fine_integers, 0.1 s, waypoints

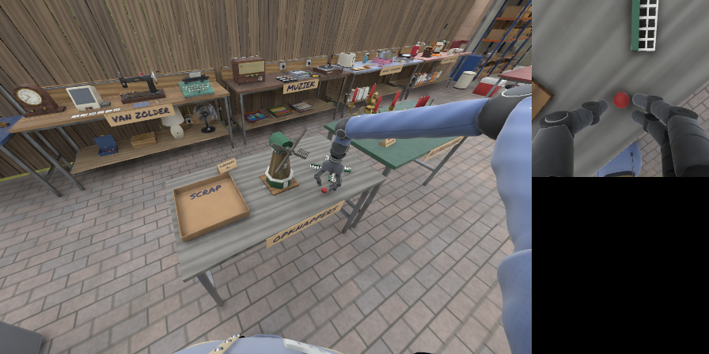R 863 -306 55, 2 3 -100, -32 -95 -3, 38, tips 0 -31 177, 15 29 178, -15 29 179. Base. Camera 141 -1 771, 73 4 -68, 5 -100 0
86297,-30564,5512,-30683,5121,-247,3803,0,-3130,17666,1517,2924,17804,-1517,2924,17867,0,0,0

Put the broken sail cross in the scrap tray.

85544,-27579,9774,-26555,7274,-1846,3825,0,-3143,17663,1517,2941,17798,-1517,2940,17861,-6,88,-2
